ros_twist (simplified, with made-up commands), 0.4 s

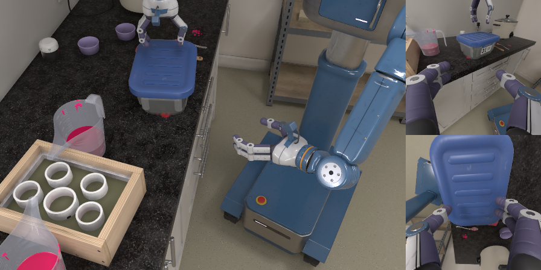R 440 -429 202, -6 -3 -100, 48 -88 0, 78, tips 0 -48 146, 12 47 147, -12 46 146. L 569 -75 141, -25 -94 -24, -97 26 0, 84, tips 0 51 146, 12 -50 147, -12 -50 147. Camera 1191 136 836, -59 -33 -74, -52 86 3

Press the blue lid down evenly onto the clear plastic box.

finished: true
